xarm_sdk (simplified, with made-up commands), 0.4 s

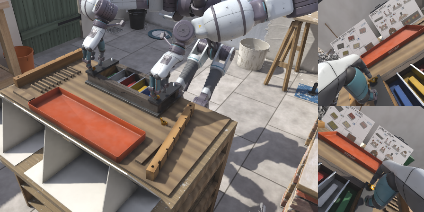R 774 -180 931, 1 1 -100, 100 1 1, 24, tips 21 27 153, 22 89 155, 9 54 93. L 775 189 934, 1 0 -100, -100 0 -1, 25, tips 21 -27 153, 22 -89 154, 9 -54 93. Base. Camera 1564 713 1571, -67 -44 -60, -58 81 4
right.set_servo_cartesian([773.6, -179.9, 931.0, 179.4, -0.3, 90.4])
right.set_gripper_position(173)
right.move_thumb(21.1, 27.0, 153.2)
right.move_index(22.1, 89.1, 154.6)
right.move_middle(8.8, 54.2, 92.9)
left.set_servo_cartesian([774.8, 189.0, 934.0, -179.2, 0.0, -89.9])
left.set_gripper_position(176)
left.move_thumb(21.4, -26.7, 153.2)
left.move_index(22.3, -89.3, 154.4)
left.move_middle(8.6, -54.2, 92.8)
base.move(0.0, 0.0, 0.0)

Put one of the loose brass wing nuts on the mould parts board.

right.set_servo_cartesian([790.6, -202.0, 931.3, 176.0, -0.5, 90.5])
right.set_gripper_position(77)
right.move_thumb(21.0, 37.3, 152.7)
right.move_index(22.5, 84.3, 154.7)
right.move_middle(8.7, 54.4, 92.2)
left.set_servo_cartesian([788.9, 197.0, 933.2, -175.9, 0.1, -89.9])
left.set_gripper_position(27)
left.move_thumb(21.3, -41.0, 153.2)
left.move_index(23.7, -75.9, 154.4)
left.move_middle(8.6, -54.0, 93.4)
